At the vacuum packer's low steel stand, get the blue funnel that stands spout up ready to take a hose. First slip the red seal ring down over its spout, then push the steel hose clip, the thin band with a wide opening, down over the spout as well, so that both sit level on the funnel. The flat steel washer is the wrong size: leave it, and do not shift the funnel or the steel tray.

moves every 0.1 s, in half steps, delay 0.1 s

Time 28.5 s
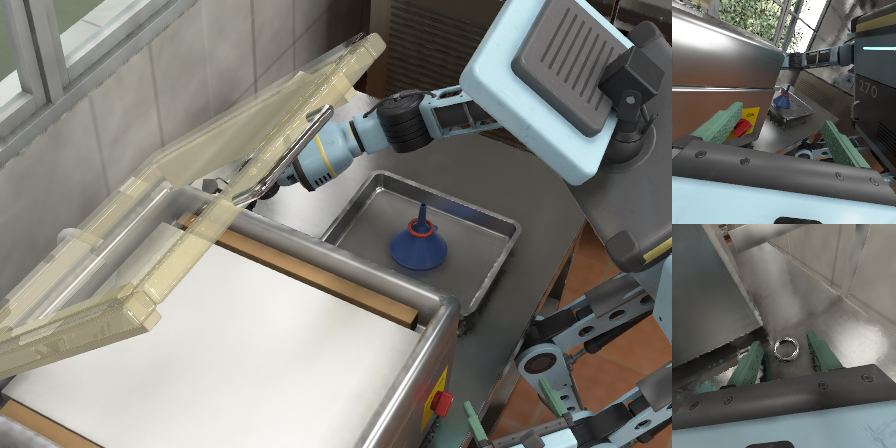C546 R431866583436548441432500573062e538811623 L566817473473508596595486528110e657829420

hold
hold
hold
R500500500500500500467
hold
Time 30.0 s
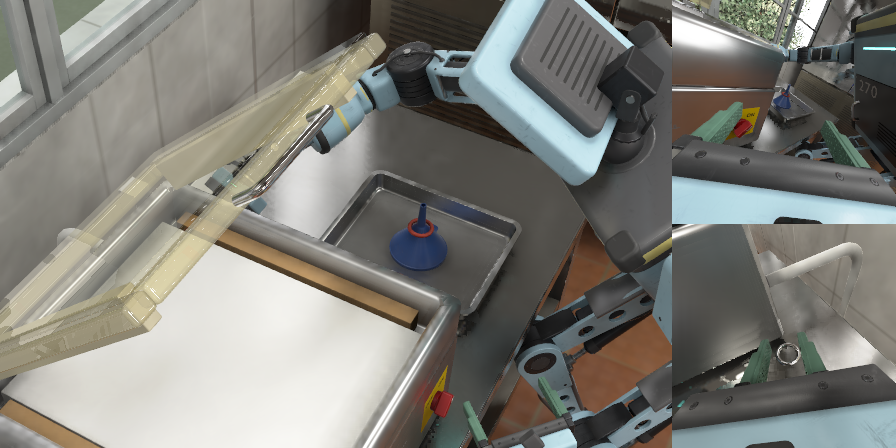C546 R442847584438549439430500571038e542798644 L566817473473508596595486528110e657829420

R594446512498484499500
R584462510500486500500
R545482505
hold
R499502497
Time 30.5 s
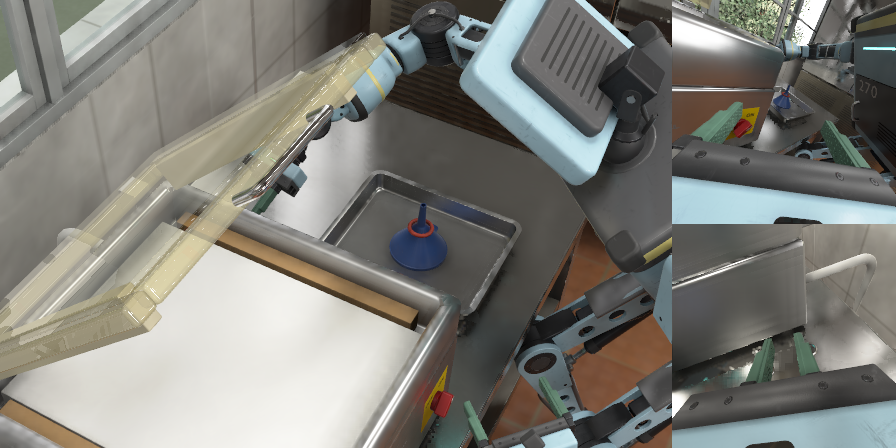C546 R460837586444548433423500564028e553787661 L567817473473508596595486528110e657829420

hold
R500500500500500500533
R490504497
R474510493501496498500
R462526490504498497500
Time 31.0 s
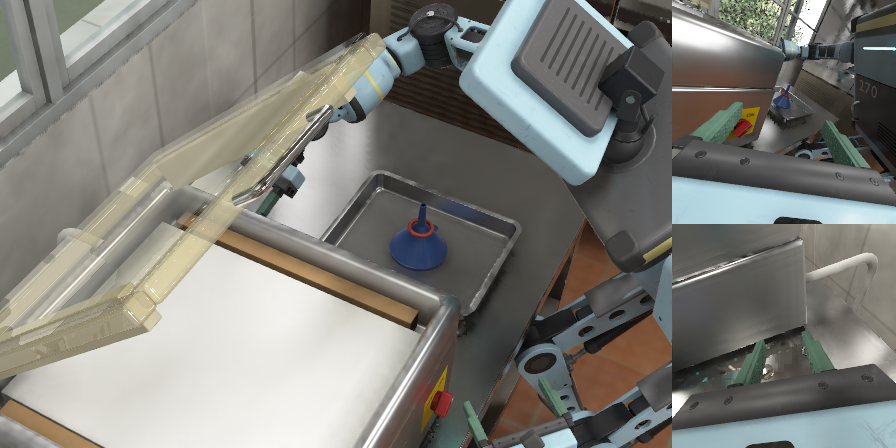C546 R459838586444549433423500564057e553788660 L567817473473508596595486528110e657829420

R453546490506504497500
R454562492507508495500
R460570498505510496500
R469568499504510497500
R476560498
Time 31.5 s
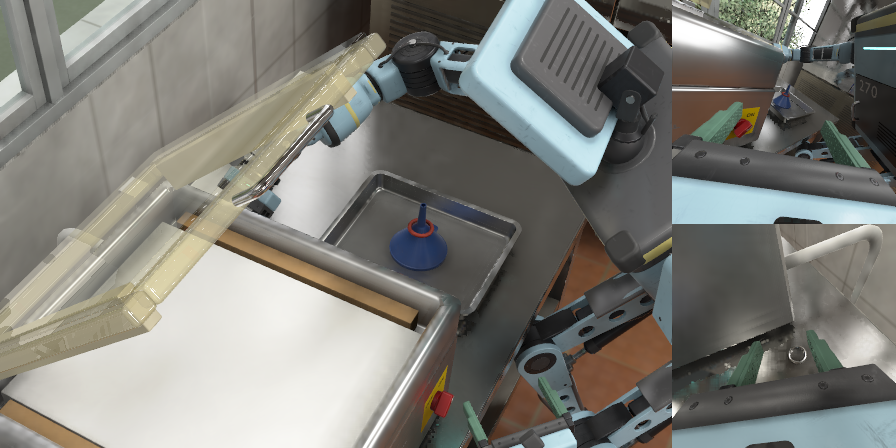C546 R447852584443554437426500567061e545796649 L566817473473508596595486528110e657829420

R483546497
R491536500
R495520502
R497508501
hold
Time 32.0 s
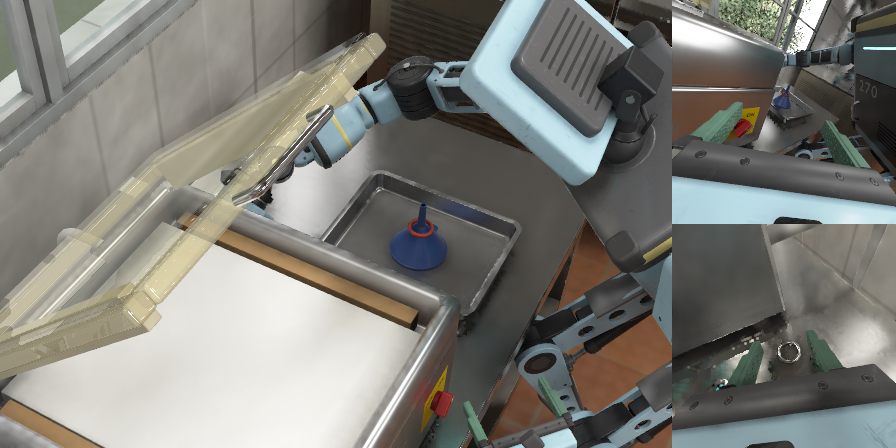C546 R444862584442554439427500568061e543804641 L566817473473508596595486528110e657829420

hold
hold
R500502500
R498506499501502498500
R497510498
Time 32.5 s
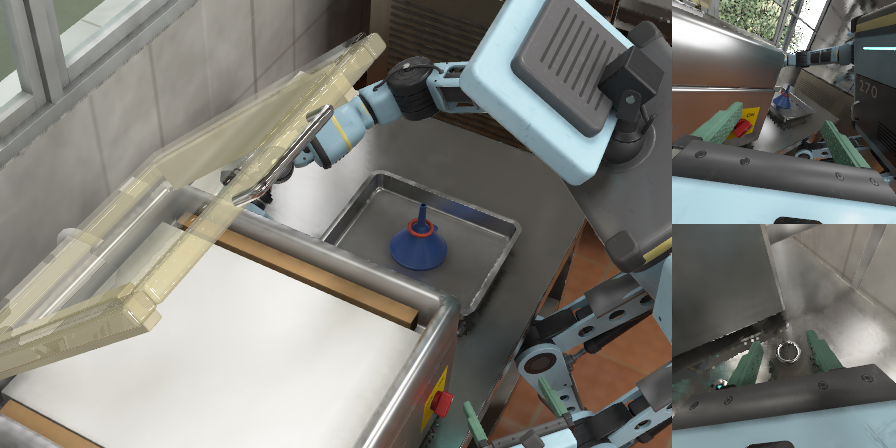C546 R443862584442554439427500568061e543804640 L567817473473508596595486528110e657829420

R496510500
R499510502
R499508502
R498510499
R500512500
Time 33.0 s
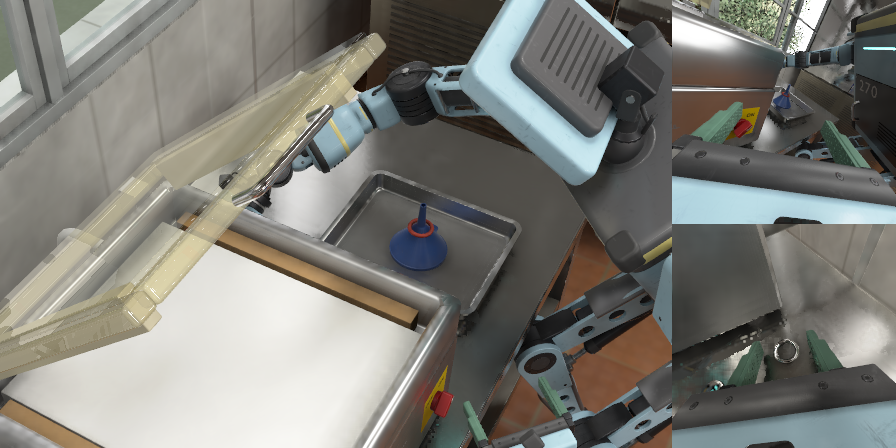C546 R443865584442555439428500569061e542806639 L567817473473508596595486528110e657829420

R501512498
R500510500
R500508500
R500500500
hold
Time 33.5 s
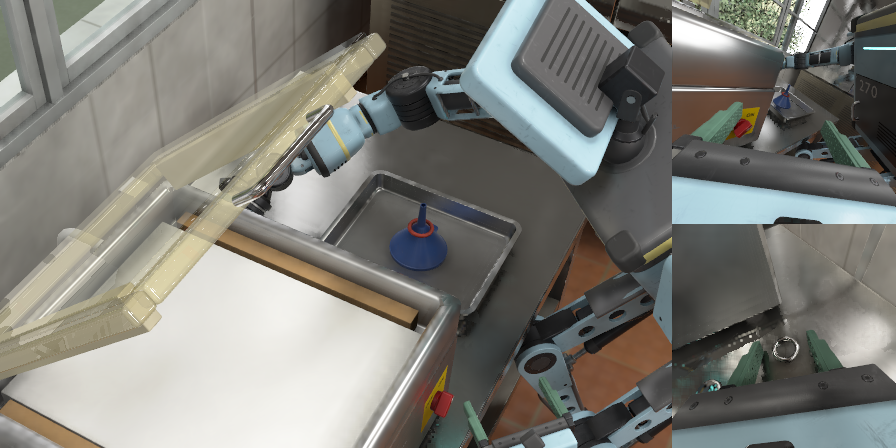C546 R443866583442554439428500569061e542808637 L567817473473508596595486528110e657829420

hold
hold
hold
hold
R499500502500500500467
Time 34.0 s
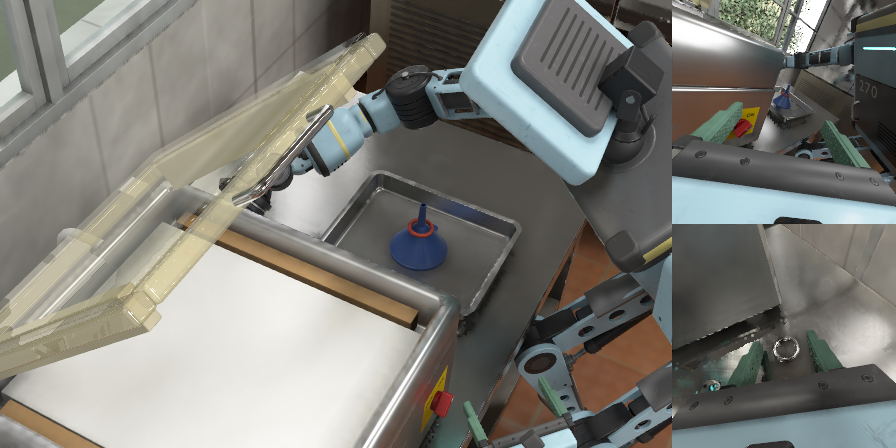C546 R443866583442555439428500569061e542807637 L566817473473508596595486528110e657829420

hold
hold
hold
hold
hold
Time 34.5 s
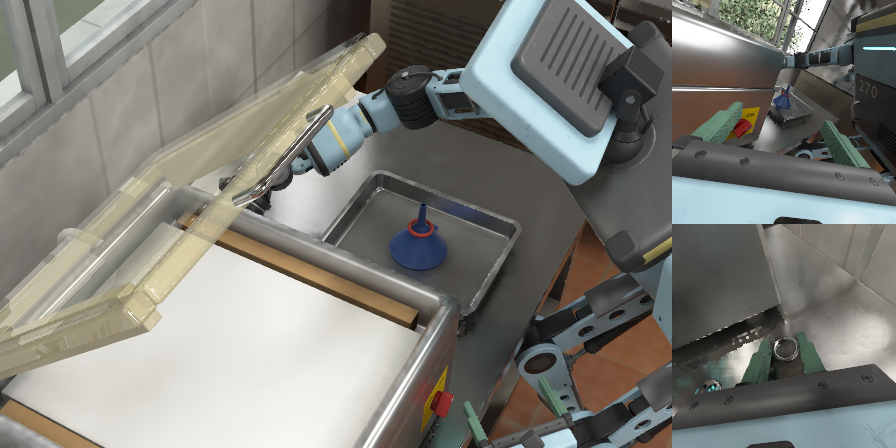C546 R443866584442555439428500569037e542807637 L566817473473508596595486528110e657829420

R500496500
R504476500
R511450501500498500500
R528428504500496500500
R545414505500494500500
